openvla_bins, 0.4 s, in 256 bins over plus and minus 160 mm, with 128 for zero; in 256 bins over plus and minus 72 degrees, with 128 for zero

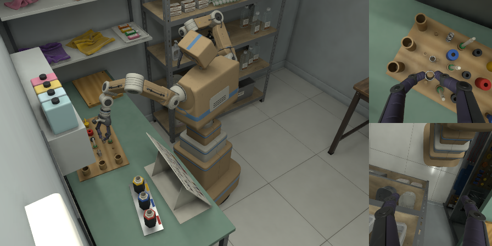R 7 -432 2177, 1 73 68, -68 50 -53, 126, tips 0 -74 146, 0 74 147. L -476 83 1787, -19 89 42, -84 -37 40, 15, tips 0 15 146, 0 -17 146. Base. Camera 1400, -1 -73 -68

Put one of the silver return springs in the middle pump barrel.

128 128 128 128 128 128 255 128 128 128 128 128 128 164 166 75 128 108 109 1 128 128 128 128 128 128 128 128 128
